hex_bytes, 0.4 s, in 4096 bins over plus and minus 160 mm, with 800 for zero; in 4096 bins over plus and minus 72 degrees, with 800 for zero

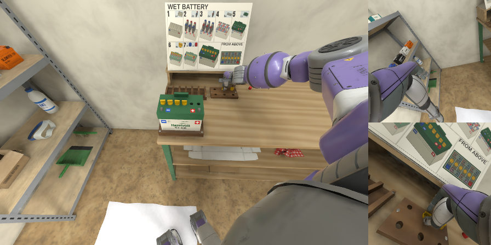R 241 484 629, 1 98 21, 6 -21 98, 7, tips 14 31 124, 16 63 125, 6 43 74, -10 40 66. L -480 273 -15, 0 100 0, 46 0 -89, 96, tips 15 12 123, 21 -106 124, 4 -106 125, -13 -107 122. Base. Head -27 53. Camera 1368, 0 80 60, 100 0 0

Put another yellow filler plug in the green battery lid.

800800800800800800FBC8168348008027D0801800800800800800800800800800800800800000800800800800800800800800800800800800800800800800800
